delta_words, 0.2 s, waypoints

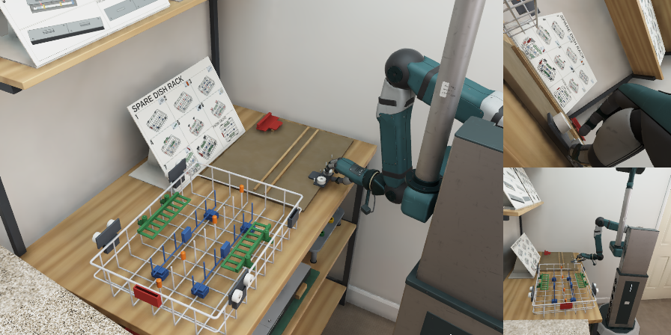R 250 960 1292, -39 67 63, -63 -69 35, 7, tips 15 31 124, 16 62 126, 7 44 74. Base. Camera 998, 0 58 81, 100 0 0

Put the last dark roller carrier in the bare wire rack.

R left 1 down 3 tipaway 0 close 7t500511496i502487495m500500498 B500500500
